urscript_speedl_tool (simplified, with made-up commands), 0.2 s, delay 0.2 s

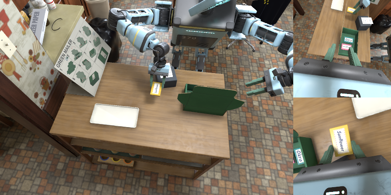R 44 902 626, -9 90 -44, -98 -1 19, 56. L 454 729 480, -70 70 12, 18 1 98, 40. Base. Camera 1879, -1 86 52, 100 2 0

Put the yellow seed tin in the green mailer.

right: speedl(in_tool([0.007, -0.264, 0.005, 0.04, -0.02, -0.02]), a=5)
right: rq_move(153)
left: speedl(in_tool([0.000, 0.000, 0.000, 0.00, 0.00, 0.00]), a=5)
left: rq_move(162)
set_base([0.000, 0.000, 0.00])
